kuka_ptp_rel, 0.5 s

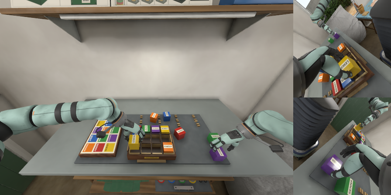R joints 37 83 -34 101 144 -84 -48, 421 -328 80, 0 0 -100, -2 100 0, 58, tips 13 3 105, 20 74 105, 6 74 105. L joints 82 64 -71 117 119 -58 -7, 418 78 129, 0 0 -100, -5 100 0, 41, tips 13 -11 105, 20 -64 105, 6 -64 105. Torso joints 236. Base. Camera 157 4 540, 83 5 -56, 6 -100 -1

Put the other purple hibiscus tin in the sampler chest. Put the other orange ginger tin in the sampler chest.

R: PTP_REL {A1 -1.18, A2 -1.03, A3 -0.23, A4 -0.29, A5 -1.69, A6 1.39, A7 -0.73}
R: GRIP(50.9)
R: SET_thumb({thumb_x -0.1, thumb_y 4.8, thumb_z 0.0})
R: SET_index({index_x 0.0, index_y -5.2, index_z 0.0})
R: SET_middle({middle_x 0.0, middle_y -5.2, middle_z 0.0})
L: PTP_REL {A1 -1.35, A2 -0.71, A3 -0.54, A4 0.11, A5 -3.07, A6 1.31, A7 0.00}
L: GRIP(26.5)
